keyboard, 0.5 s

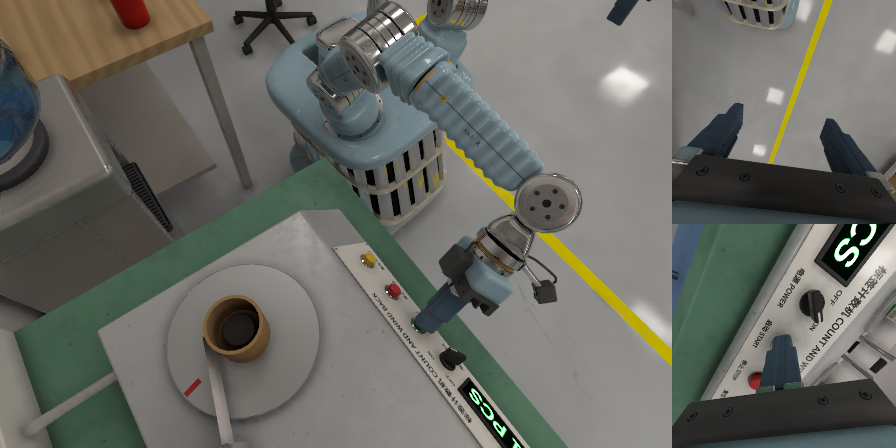R 132 582 140, -56 68 -48, 2 -57 -82, 0. L 553 499 710, 0 100 0, 75 0 66, 94. Camera 1390, 0 89 45, 100 0 0

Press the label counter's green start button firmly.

R> d39 r48 w27 L> a1 s1
